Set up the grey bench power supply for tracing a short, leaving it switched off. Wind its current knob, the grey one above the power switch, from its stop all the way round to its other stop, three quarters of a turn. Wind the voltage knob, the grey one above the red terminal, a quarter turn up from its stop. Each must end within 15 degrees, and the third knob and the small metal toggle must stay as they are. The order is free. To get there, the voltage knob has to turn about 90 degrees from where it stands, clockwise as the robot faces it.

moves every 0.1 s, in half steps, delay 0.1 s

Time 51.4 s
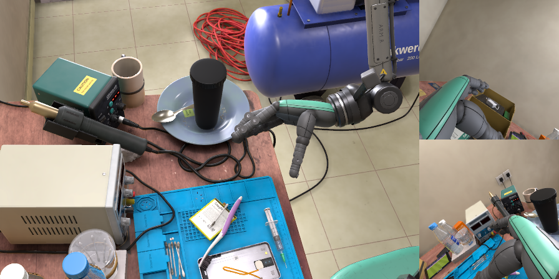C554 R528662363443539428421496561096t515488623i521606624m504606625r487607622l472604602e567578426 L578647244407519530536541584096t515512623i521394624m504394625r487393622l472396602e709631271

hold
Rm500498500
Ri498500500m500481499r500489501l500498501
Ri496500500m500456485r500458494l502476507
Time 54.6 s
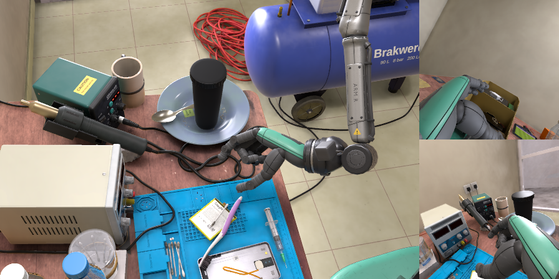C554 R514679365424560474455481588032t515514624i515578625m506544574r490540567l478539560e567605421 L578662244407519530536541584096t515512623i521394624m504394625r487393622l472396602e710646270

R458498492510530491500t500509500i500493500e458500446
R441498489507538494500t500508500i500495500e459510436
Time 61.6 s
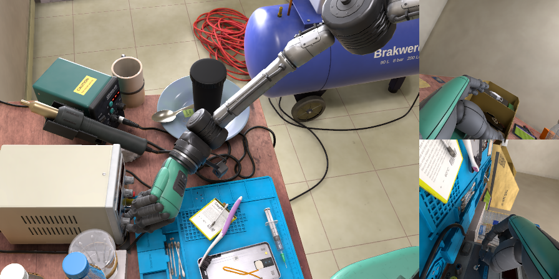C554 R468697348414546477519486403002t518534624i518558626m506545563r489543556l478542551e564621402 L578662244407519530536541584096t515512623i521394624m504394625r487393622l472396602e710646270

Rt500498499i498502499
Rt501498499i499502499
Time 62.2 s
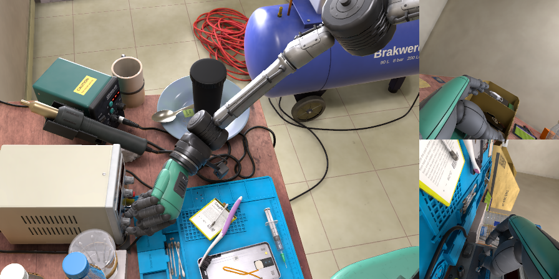C554 R468697348414546477519487403013t517527624i516566625m506545566r490542558l478540552e564621402 L578662244407519530536541584096t515512623i521394624m504394625r487393622l472396602e710646270

R513502495533500519500m500498506r501497505l501498504
R515502496557498534500t499500500m500500503r501498504l501499503
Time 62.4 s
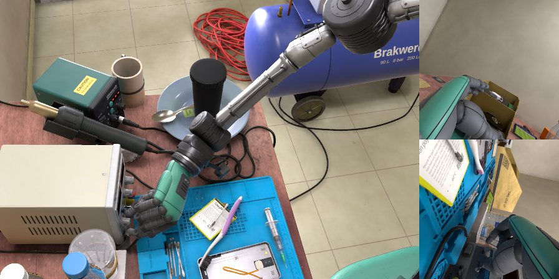C554 R469697347412543480519494402013t516527624i515567625m506544570r490541561l478540555e564621403 L578662244407519530536541584096t515512623i521394624m504394625r487393622l472396602e710646270

R512504497576492545500m500500502
R508506497586484547500m500500502r500500502
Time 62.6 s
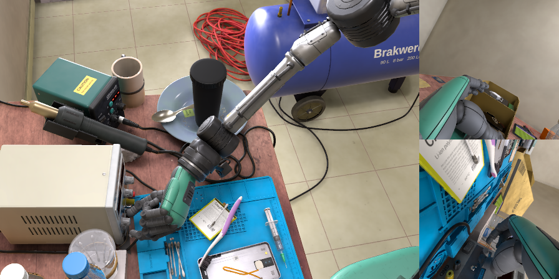C554 R470697347407535488519518404014t516527624i515567625m506544572r491539563l479538557e566621407 L578662244407519530536541584096t515512623i521394624m504394625r487393622l472396602e710646270

R502504501589476546500m500500502l500500502
R501504503590474538500m500500502r499501501
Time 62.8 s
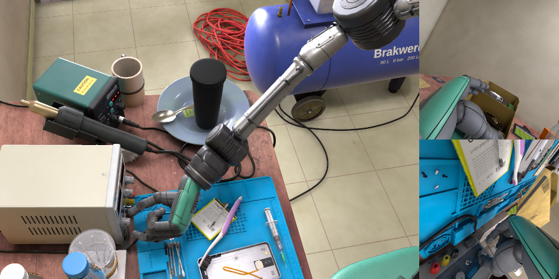C554 R471697347402519490519557420013t515527624i515567625m506543573r491539564l479538558e571625408 L578662244407519530536541584096t515512623i521394624m504394625r487393622l472396602e710646270

R499504502591474527500
R497500501593480517500r500501501l500501501e464472488
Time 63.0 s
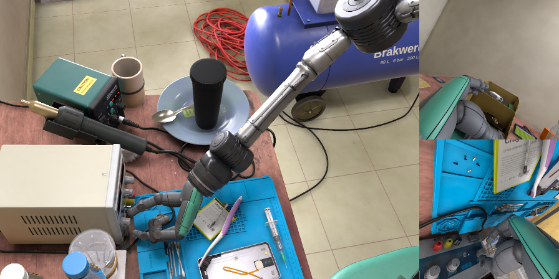C554 R471698347402512486518581444013t515527624i515567625m506543574r490540565l479538559e570624408 L578662244407519530536541584096t515512623i521394624m504394625r487393622l472396602e710646270

R499498502594484511500
R502498501594486505500
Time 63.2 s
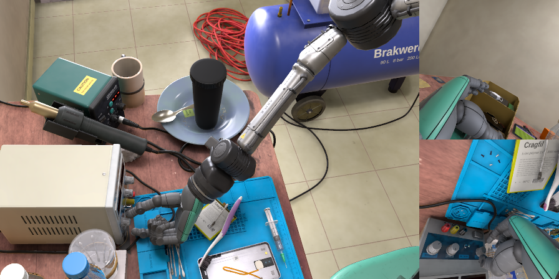C554 R471698347402512484516595474013t515527624i515567625m506543574r490540566l479539560e566621406 L578662244407520530536541584096t515512623i521394624m504394625r487393622l472396602e710646270

R499496502595486503500
R500498500596486501500
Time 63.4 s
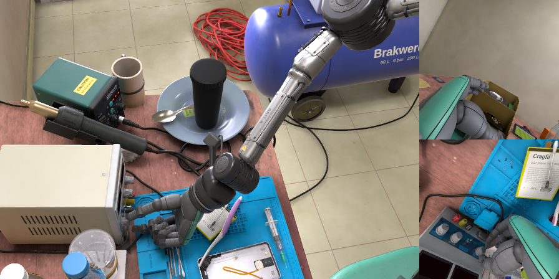C554 R470697347403515483514599508013t515527624i515567625m506543574r490540566l479539560e562620401 L578662244407519530536541584096t515512623i521394624m504394625r487393622l472396602e710646270

R500498500595486498500
R494496499596488497500
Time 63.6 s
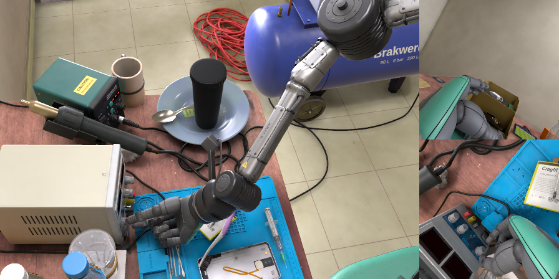C554 R471697347403520484512591541013t515527624i515567625m506543574r490540566l479539560e560621395 L578662244407519530536541584096t515512623i521394624m504394625r487393622l472396602e710646270

R489498500593490493500
R489498495575492494500
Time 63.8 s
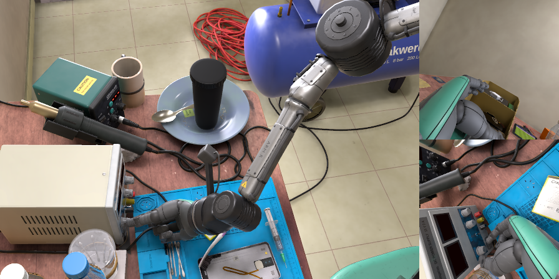C554 R469697348404526488511572569013t515527624i515567625m506543574r490540566l479539560e559624386 L578662244407519530536541584096t515512623i521394624m504394625r487393622l472396602e710646270

R493498497553494495500t500502500i500498500
R496500498528498497500t500505500i500496500
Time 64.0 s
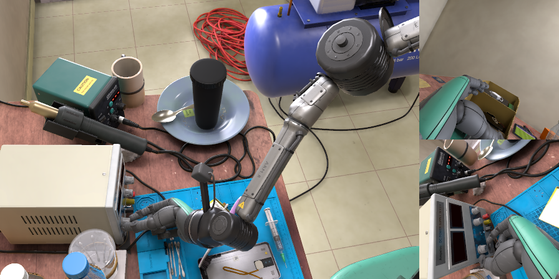C554 R468697347405530491510557582013t515527624i515567625m506543574r490540566l479539560e559625379 L578662244407519530536540584096t515512623i521394624m504394625r487393622l472396602e710646270

hold
Rt500504500i501496500
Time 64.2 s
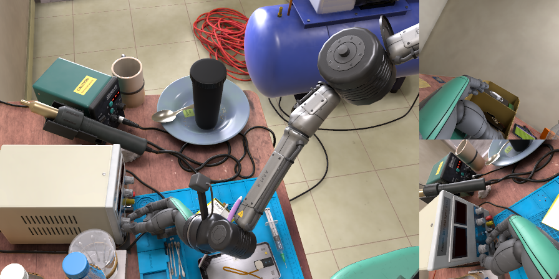C554 R468697347405531492510553584008t515531624i515564625m506543574r490540566l479539560e559625377 L578662244407519530536541584096t515512623i521394624m504394625r487393622l472396602e710646270

Rt500504500i501496500
Rt500504500i501496500
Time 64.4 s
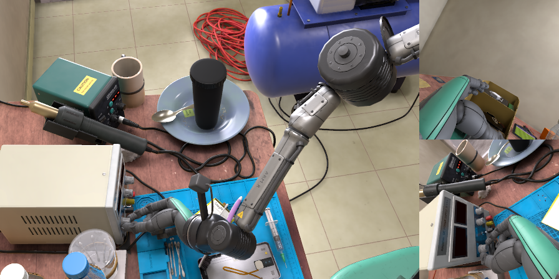C554 R468697347405531493510553584005t515532624i516562625m506543574r490540566l479539560e559625377 L578662244407519530536541584096t515512623i521394624m504394625r487393622l472396602e710646270

R499500502497500501500t500504500i500496500
Rt500504500i500496500
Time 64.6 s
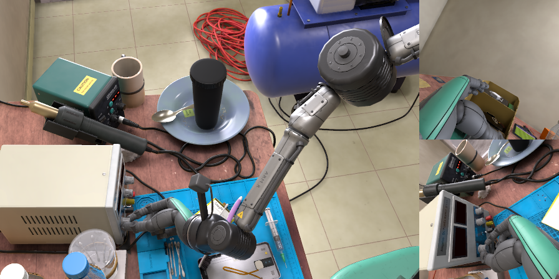C554 R468697347405531493510553584003t515534624i516561625m506543574r490540566l479539560e559625377 L578662244407519530536541584096t515512623i521394624m504394625r487393622l472396602e710646270

Rt500505498i500495498m500500499
R500500500498502499500t502517494i503484494m500500497r500500498l500500498
